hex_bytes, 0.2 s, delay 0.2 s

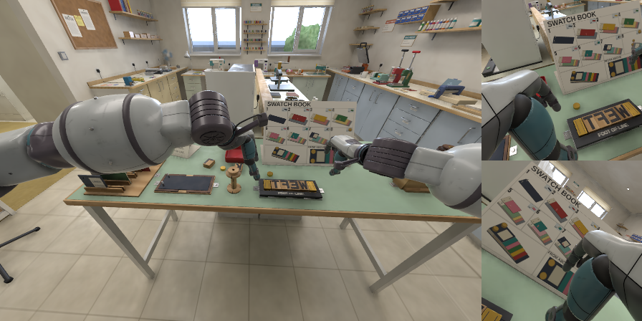R 353 373 513, 8 91 42, 3 -42 91, 49, tips 22 10 153, 21 105 154, 9 54 93. L 48 320 416, 38 93 -2, -6 0 -100, 48, tips 22 -11 153, 21 -105 155, 9 -54 93. Camera 478, 0 59 81, 100 0 0

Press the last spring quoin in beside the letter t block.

done
